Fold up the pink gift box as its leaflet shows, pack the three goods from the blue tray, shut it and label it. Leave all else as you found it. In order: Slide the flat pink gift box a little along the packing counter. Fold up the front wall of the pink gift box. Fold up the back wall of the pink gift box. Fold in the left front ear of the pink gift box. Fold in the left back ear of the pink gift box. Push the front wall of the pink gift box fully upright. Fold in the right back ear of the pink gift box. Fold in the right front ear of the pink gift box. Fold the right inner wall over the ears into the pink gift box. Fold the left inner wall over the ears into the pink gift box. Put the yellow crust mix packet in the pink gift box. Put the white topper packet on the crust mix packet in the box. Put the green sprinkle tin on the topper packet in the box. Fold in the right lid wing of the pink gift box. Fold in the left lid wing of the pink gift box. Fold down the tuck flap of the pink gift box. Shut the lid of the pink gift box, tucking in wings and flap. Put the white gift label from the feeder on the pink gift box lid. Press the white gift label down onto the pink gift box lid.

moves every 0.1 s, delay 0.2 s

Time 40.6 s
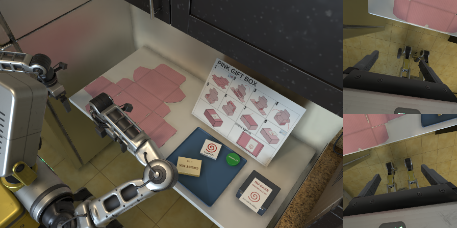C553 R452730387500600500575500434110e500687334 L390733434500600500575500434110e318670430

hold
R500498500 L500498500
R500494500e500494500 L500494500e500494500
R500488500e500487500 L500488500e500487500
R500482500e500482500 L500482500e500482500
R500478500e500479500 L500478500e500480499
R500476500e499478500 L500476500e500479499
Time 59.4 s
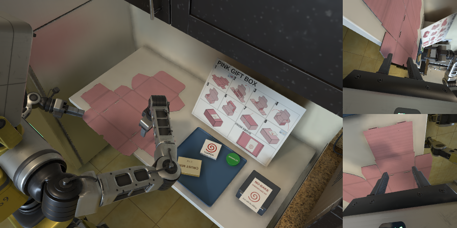C553 R481759419473596509436490424064e501703342 L401768445591542500540413471040e325738380

R503485493494520520500 L507521491485497477500
R504484493494520520500 L513524498487497480500
R504485493494520520500 L510516501492498488500
R503485493494520520500 L504505500497500496500
R503484492494520520500
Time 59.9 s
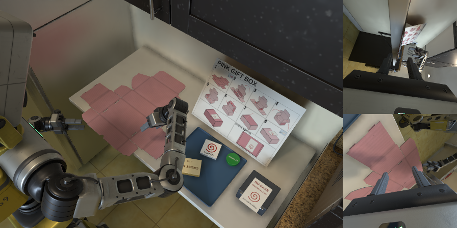C553 R482751416446583514423458452064e503705337 L402777438600503500503400497040e336742375

R503484493494520520500
R502485493494520520500
R503485493494520519500
R502486493495517517500e508493475
R501488494496515516500e517474476
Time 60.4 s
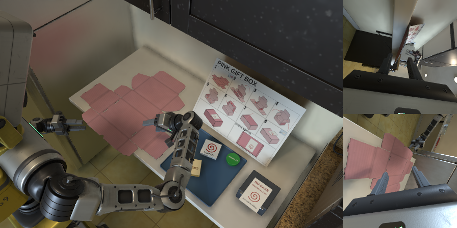C553 R484742412427560531434426488064e504708326 L403778438600500500500400500040e337742376

R503488495495515515500e518465478
R504486494495517517500e515466477
R503486494495517517500e510472478
R502493496497510510500e504485486
R500498499
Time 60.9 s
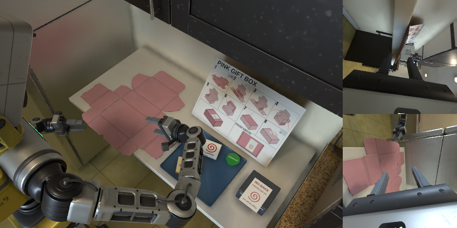C553 R486734408424538553465408517064e511696313 L403778438600500500500400500040e337742376

R499500500500500501500
hold
L500500500
L505500500
L519500499
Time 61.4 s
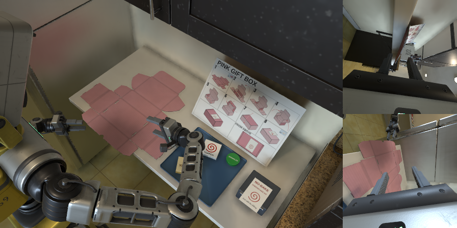C553 R486733408425535556472406520064e512693310 L403778438600500500500400500040e337742376

L531500498
L530500499
L522500499
L511500500
hold
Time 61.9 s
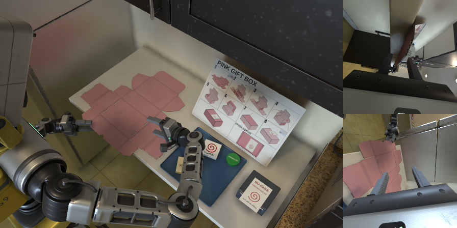C553 R486733408425535556472406520064e512693310 L414778437600500500500400500040e342743376

hold
L499501499500500500460
hold
L500500500
hold
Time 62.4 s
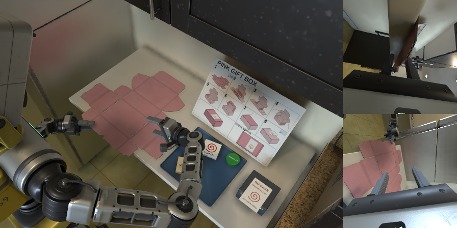C553 R486733408425535556472406520064e512693310 L416779437600500500500400500016e344744377

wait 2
L495490498495503501500
L489480495490506502500
L487474492487507502500
L486472492486508502500
L486472492486509502500
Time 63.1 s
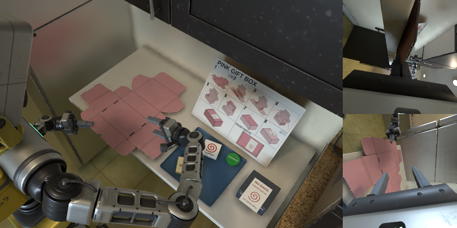C553 R486733408425535556472406520064e512693310 L414774436600501496502400507003e340743376

R501502501 L486472492486508501500
R507515507 L486472492486508501500
R511529513 L485472493486508502500
R507530515 L485473493486508502500
R500523515 L487475493487508502500
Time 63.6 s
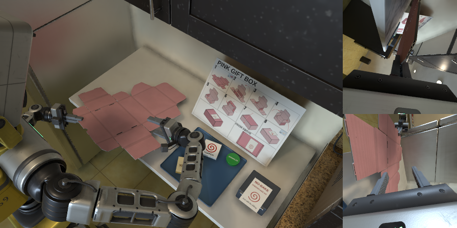C553 R487736409425535556472406520064e512694312 L406759432598502480508406532003e329739377

R490516517 L492484496492505501500
R480512520
R473511523 L500499500
R471510523 L500500500499500500500
R475508520e494505516
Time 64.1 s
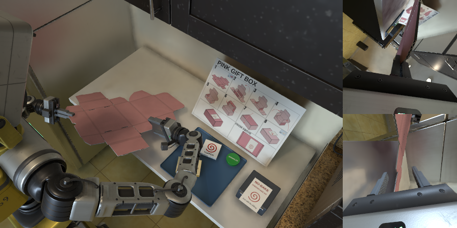C553 R485747418425535556472406520064e508702323 L401749429595500470515413546003e322736380

R481506515e496502513
R490503508
hold
hold
R500500500500500500460
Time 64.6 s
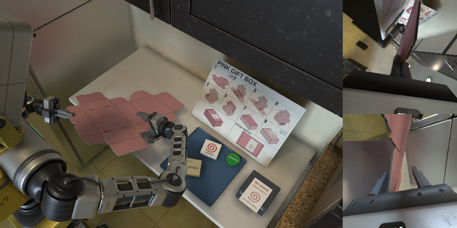C553 R473751428425535556472406520064e505704331 L401749429595500470515413547003e322736380

R500500500500500500460
R500500500500500500460
R500499500500500500476
hold
hold
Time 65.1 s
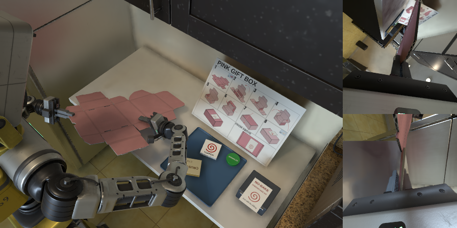C553 R473752427425535556472406520011e505705331 L401748429595500470515413547003e322737380

hold
hold
R504499503507496494500 L503499498500500504500
R506498507513492489500 L506499497501499507500
R505498507515491487500 L507499496501498508500
